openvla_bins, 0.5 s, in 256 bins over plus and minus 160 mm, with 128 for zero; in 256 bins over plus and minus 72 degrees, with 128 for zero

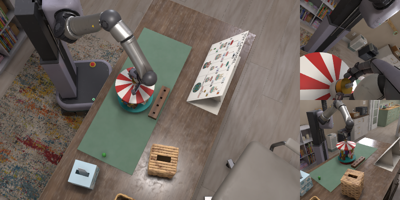R -76 -100 1542, -4 36 93, -58 -77 27, 28, tips 13 19 104, 20 59 105, 5 59 105, -9 34 56. Base. Camera 1671, 4 -35 -93

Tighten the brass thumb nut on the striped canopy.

128 128 128 128 128 128 22 130 145 123 127 119 126 127 120 125 128 128 127 128 128 128
